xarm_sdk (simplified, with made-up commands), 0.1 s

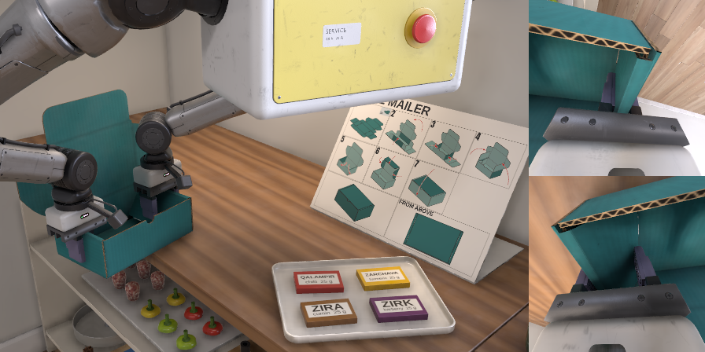R 473 117 842, 0 0 -100, -44 90 0, 50. L 378 303 831, 0 0 -100, -46 89 0, 9. Base. Camera -639 409 1402, 83 -40 -39, -44 -90 0
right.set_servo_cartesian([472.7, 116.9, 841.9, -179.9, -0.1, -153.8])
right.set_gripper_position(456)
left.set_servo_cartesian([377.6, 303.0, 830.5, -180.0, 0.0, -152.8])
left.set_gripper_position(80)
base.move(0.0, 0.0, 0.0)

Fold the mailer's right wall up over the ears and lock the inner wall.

right.set_servo_cartesian([475.9, 109.8, 837.8, -180.0, 0.1, -153.5])
right.set_gripper_position(93)
left.set_servo_cartesian([377.2, 303.2, 830.5, -180.2, -0.2, -152.9])
left.set_gripper_position(0)
base.move(-0.1, 0.0, 0.0)
